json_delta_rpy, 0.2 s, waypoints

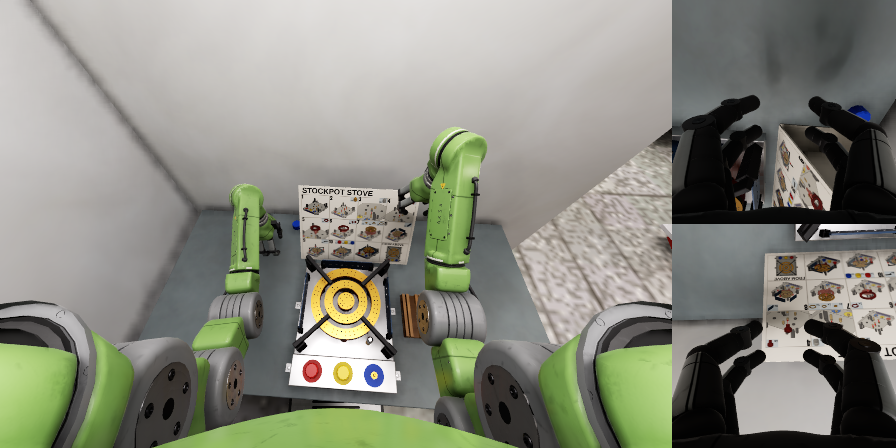R 534 -228 327, 27 -2 -96, 7 100 0, 42, tips 18 -29 147, 18 29 147, -18 30 146, -18 -30 147. L 534 229 109, 0 -9 -100, 100 1 0, 50, tips 19 33 146, 18 -33 146, -18 -33 147, -18 33 146. Base. Head 0 55. Camera 110 3 849, 57 0 -82, 0 -100 0

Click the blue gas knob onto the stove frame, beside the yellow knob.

{"right": {"position": {"x": -1.3, "y": -1.2, "z": 0.3}, "rotation": {"roll": 0.1, "pitch": -0.1, "yaw": 0.0}, "index": {"index_x": 0.0, "index_y": 0.3, "index_z": -0.2}, "middle": {"middle_x": 0.0, "middle_y": -0.3, "middle_z": -0.1}, "ring": {"ring_x": 0.0, "ring_y": 0.3, "ring_z": -0.1}}, "left": {"position": {"x": -0.9, "y": -0.9, "z": 0.9}, "rotation": {"roll": 0.1, "pitch": -0.1, "yaw": 0.0}, "grip": 0.40, "thumb": {"thumb_x": 0.0, "thumb_y": 0.2, "thumb_z": 0.0}, "index": {"index_x": 0.0, "index_y": -0.3, "index_z": 0.0}, "middle": {"middle_x": 0.0, "middle_y": -0.3, "middle_z": 0.0}, "ring": {"ring_x": 0.0, "ring_y": 0.3, "ring_z": 0.0}}, "base": {"forward": 32.3, "left": 10.9, "turn_left": -2.1}}
